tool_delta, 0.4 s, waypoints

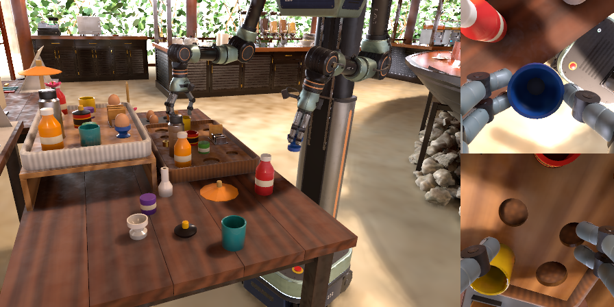R -188 366 1346, 1 100 -1, -70 0 -72, 68, tips 0 -43 145, 12 42 147, -12 42 146. L 214 335 1005, -20 98 6, 29 0 96, 42, tips 0 30 145, 12 -30 147, -12 -29 147. Base. Camera 1259, 1 37 93, 100 -3 0

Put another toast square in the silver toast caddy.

R480518504500500488501t500500500i500500500m500500500 L491508534499500503486t500493498i500506499m500505499 B500500500
